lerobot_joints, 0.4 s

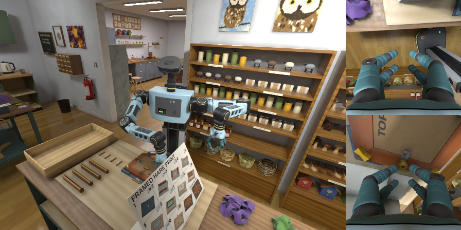R joints 63 1 -71 77 -116 89 65, 451 102 72, -2 20 -98, -100 -6 0, 22, tips 18 -19 131, 19 19 131, -19 19 131, -19 -19 131. L joints 67 101 -56 132 -79 96 -76, 320 372 211, 0 0 -100, -32 -95 0, 21, tips 18 19 131, 19 -19 131, -19 -19 131, -19 19 131. Torso joints 723. Base. Camera 1159 336 787, -87 -25 -42, -29 96 4
{"right_j1.pos": 62.7, "right_j2.pos": 1.4, "right_j3.pos": -71.3, "right_j4.pos": 76.9, "right_j5.pos": -116.0, "right_j6.pos": 88.8, "right_j7.pos": 65.5, "right_grip.pos": 19, "right_thumb_x.pos": 18.3, "right_thumb_y.pos": -18.8, "right_thumb_z.pos": 130.7, "right_index_x.pos": 18.6, "right_index_y.pos": 19.1, "right_index_z.pos": 131.3, "right_middle_x.pos": -18.6, "right_middle_y.pos": 19.1, "right_middle_z.pos": 131.4, "right_ring_x.pos": -18.6, "right_ring_y.pos": -19.1, "right_ring_z.pos": 130.8, "left_j1.pos": 67.0, "left_j2.pos": 101.2, "left_j3.pos": -55.8, "left_j4.pos": 132.0, "left_j5.pos": -79.0, "left_j6.pos": 95.6, "left_j7.pos": -75.9, "left_grip.pos": 19, "left_thumb_x.pos": 18.3, "left_thumb_y.pos": 18.8, "left_thumb_z.pos": 131.3, "left_index_x.pos": 18.6, "left_index_y.pos": -18.8, "left_index_z.pos": 130.9, "left_middle_x.pos": -18.6, "left_middle_y.pos": -18.6, "left_middle_z.pos": 130.8, "left_ring_x.pos": -18.6, "left_ring_y.pos": 19.0, "left_ring_z.pos": 130.8, "t1.pos": 723.0, "forward.pos": 0.0, "left.pos": 0.0, "turn_left.pos": 0.0}

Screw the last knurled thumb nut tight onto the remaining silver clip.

{"right_j1.pos": 68.6, "right_j2.pos": -3.4, "right_j3.pos": -75.8, "right_j4.pos": 65.4, "right_j5.pos": -103.8, "right_j6.pos": 94.7, "right_j7.pos": -1.0, "right_grip.pos": 20, "right_thumb_x.pos": 18.3, "right_thumb_y.pos": -19.1, "right_thumb_z.pos": 130.7, "right_index_x.pos": 18.6, "right_index_y.pos": 19.2, "right_index_z.pos": 131.2, "right_middle_x.pos": -18.6, "right_middle_y.pos": 18.5, "right_middle_z.pos": 130.6, "right_ring_x.pos": -18.6, "right_ring_y.pos": -18.6, "right_ring_z.pos": 130.9, "left_j1.pos": 67.0, "left_j2.pos": 101.2, "left_j3.pos": -55.7, "left_j4.pos": 132.0, "left_j5.pos": -78.9, "left_j6.pos": 95.7, "left_j7.pos": -75.9, "left_grip.pos": 19, "left_thumb_x.pos": 18.2, "left_thumb_y.pos": 18.8, "left_thumb_z.pos": 131.4, "left_index_x.pos": 18.6, "left_index_y.pos": -19.0, "left_index_z.pos": 130.9, "left_middle_x.pos": -18.6, "left_middle_y.pos": -19.0, "left_middle_z.pos": 130.9, "left_ring_x.pos": -18.6, "left_ring_y.pos": 19.1, "left_ring_z.pos": 130.8, "t1.pos": 722.6, "forward.pos": -0.1, "left.pos": 0.0, "turn_left.pos": 0.0}
